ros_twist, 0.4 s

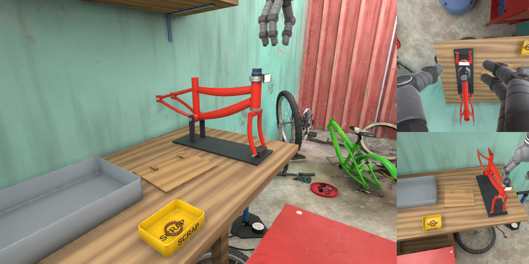R 619 -154 1214, 0 -1 -100, 43 90 -1, 79, tips 0 -52 176, 15 50 178, -15 50 178. Base. Camera 587 673 1169, 35 -88 -32, -93 -35 -4

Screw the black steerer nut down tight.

finished: true
